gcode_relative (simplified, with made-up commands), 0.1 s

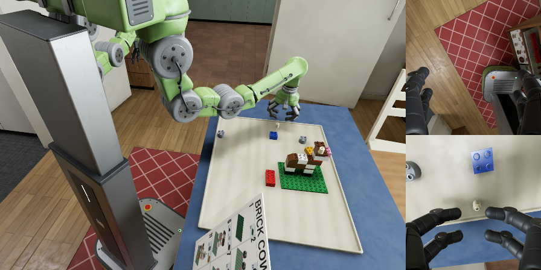R 564 -410 930, 13 4 -99, -29 96 0, 31, tips 18 -23 131, 18 24 131, -18 23 131, -18 -23 131. L 490 358 997, 0 0 -100, 0 -100 0, 126, tips 18 74 147, 18 -74 147, -18 -74 147, -18 74 147. Base. Camera -371 -637 1580, 62 44 -65, 58 -81 1

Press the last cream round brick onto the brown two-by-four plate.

T1 G91 G1 X4.4 Y3.9 Z-8.6 A0.0 B-0.1 C-0.3 S30.5
